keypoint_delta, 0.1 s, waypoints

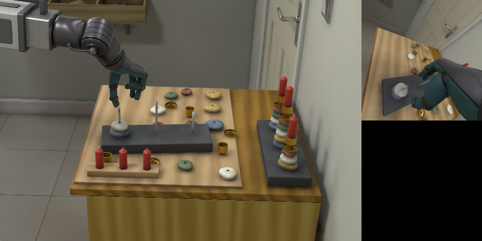R -125 710 1420, -2 100 -2, 65 3 76, 52, tips 16 13 122, 24 80 123, 7 80 123, -8 29 70, -18 31 62. Base. Camera 1667, 1 48 88, 100 -3 0

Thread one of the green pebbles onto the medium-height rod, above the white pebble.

R520494486498500496499500507t499501500i500501500m500501500r499501504l500501504 B500500500
